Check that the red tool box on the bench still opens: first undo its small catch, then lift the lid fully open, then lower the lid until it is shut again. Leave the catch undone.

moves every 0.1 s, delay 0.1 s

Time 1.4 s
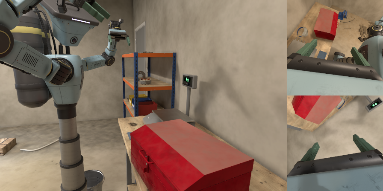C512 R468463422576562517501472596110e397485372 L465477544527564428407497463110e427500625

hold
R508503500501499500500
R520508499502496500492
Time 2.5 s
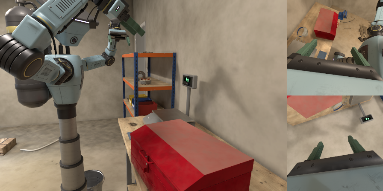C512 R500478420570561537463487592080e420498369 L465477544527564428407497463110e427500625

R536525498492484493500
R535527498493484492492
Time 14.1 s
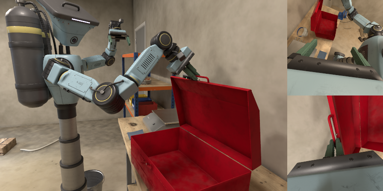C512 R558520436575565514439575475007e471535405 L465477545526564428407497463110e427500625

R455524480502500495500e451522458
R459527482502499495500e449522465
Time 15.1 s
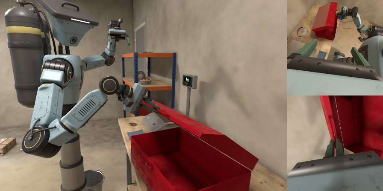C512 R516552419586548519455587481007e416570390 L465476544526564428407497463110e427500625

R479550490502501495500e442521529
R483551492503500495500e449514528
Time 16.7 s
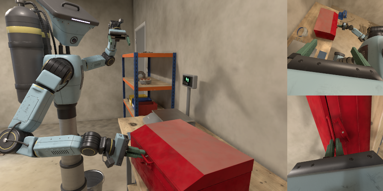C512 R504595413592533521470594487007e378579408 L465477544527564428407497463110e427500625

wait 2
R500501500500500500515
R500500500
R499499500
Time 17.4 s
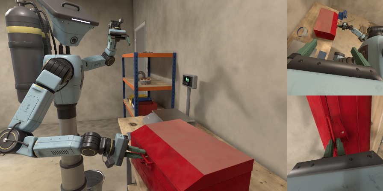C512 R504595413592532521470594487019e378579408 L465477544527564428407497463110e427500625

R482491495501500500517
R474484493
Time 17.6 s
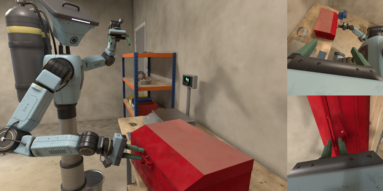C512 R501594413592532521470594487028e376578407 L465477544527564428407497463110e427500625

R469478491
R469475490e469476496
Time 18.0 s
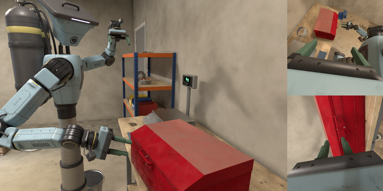C512 R488585409592532522470594488039e364569405 L465476544526564428407497463110e427500625

R487486495e488493504
R494493498e495500505
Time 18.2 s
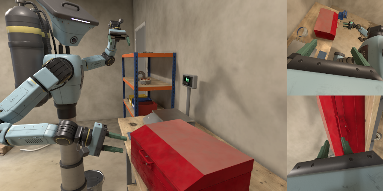C512 R484581407592532522470594488039e359565405 L465477544527564428407497463110e427500625

hold
hold
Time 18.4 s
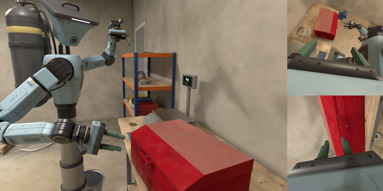C512 R483580407592532522470595488039e358565406 L465477544527564428407497463110e427500625

hold
hold
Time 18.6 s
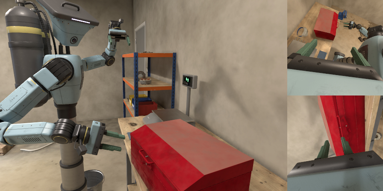C512 R483580407592532522470595488039e358565406 L465477544527564428407497463110e427500625

hold
hold
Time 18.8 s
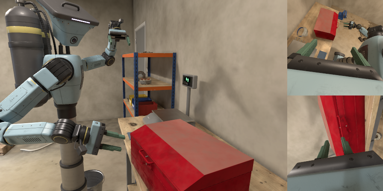C512 R483580407592532522470595488039e358565406 L465477544527564428407497463110e427500625

hold
hold
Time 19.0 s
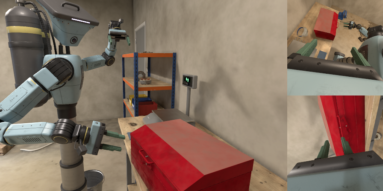C512 R483580407592532522470595488039e358565406 L465477544527564428407497463110e427500625

done
